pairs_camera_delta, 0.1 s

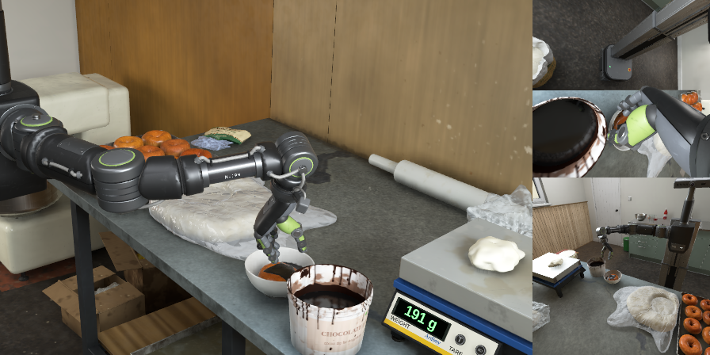R 39 139 1417, 46 74 49, -88 31 36, 42, tips 16 21 113, 25 79 114, 7 79 115, -11 79 111, -27 77 98. Camera 859, 3 -92 -39

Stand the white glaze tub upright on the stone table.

position x=-10 y=-40 z=-11 rotation rx=-0.1 ry=+0.0 rz=+0.1 grip=+7 thumb thumb_x=+0 thumb_y=-6 thumb_z=+0 index index_x=+0 index_y=+6 index_z=+0 middle middle_x=+0 middle_y=+6 middle_z=+0 ring ring_x=+0 ring_y=+6 ring_z=+0 little little_x=-1 little_y=+8 little_z=-2
